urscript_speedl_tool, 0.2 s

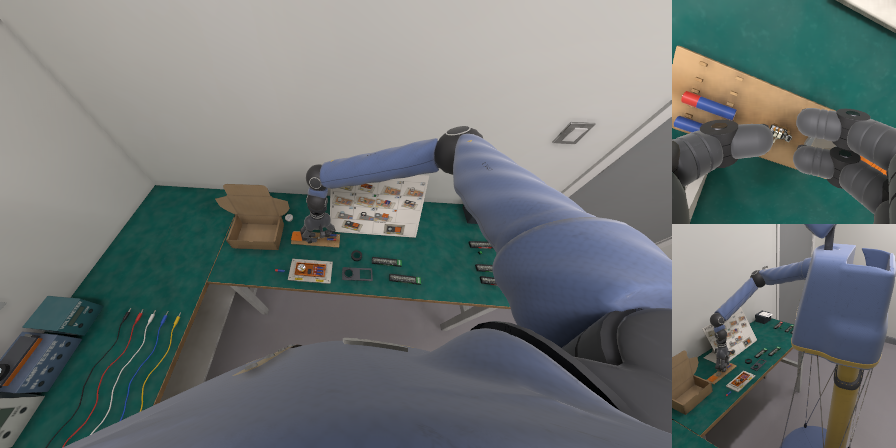R -87 899 545, -5 100 -1, -96 -6 -26, 15, tips 0 -20 158, 15 18 160, -15 18 160. Base. Head -5 55. Camera 934, 0 82 57, 100 0 0

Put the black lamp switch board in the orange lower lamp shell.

speedl(in_tool([-0.004, -0.003, 0.010, 0.00, 0.02, 0.04]), a=5)
rq_move(229)
set_thumb([0.000, 0.000, 0.000])
set_index([0.000, 0.000, 0.000])
set_middle([0.000, 0.000, 0.000])
set_base([0.000, 0.000, 0.00])
set_head([0.00, 0.00])
